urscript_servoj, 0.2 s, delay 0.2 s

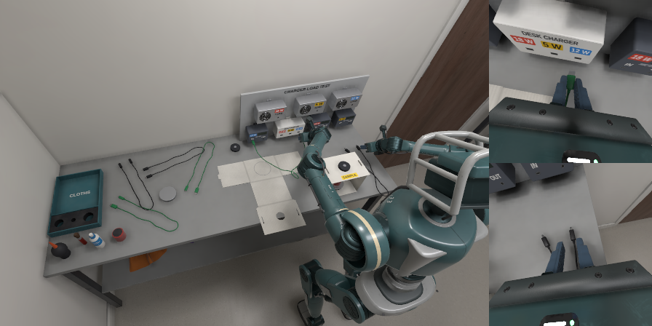R joints 69 60 -88 107 -142 56 65, 554 -290 62, 64 -3 -77, -4 -100 1, 24. L joints 87 -1 -113 47 -116 49 62, 702 13 73, 64 2 -76, -7 -99 -8, 15. Torso joints 378. Base. Camera -139 670 1139, 57 -23 -79, -33 -94 3
servoj([1.2038, 1.0458, -1.5355, 1.8598, -2.4760, 0.9785, 1.1412]) # right
rq_move(200) # right
servoj([1.5099, -0.0251, -1.9770, 0.8186, -2.0230, 0.8564, 1.0839]) # left
rq_move(220) # left
set_torso([0.378])
set_base([0.000, 0.000, 0.0000])

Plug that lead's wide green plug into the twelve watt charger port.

servoj([1.2022, 1.0326, -1.5332, 1.8590, -2.4810, 0.9889, 1.1491]) # right
servoj([1.5139, -0.0065, -1.9787, 0.8391, -2.0281, 0.8524, 1.0869]) # left
rq_move(237) # left
set_base([0.000, -0.002, -0.0009])
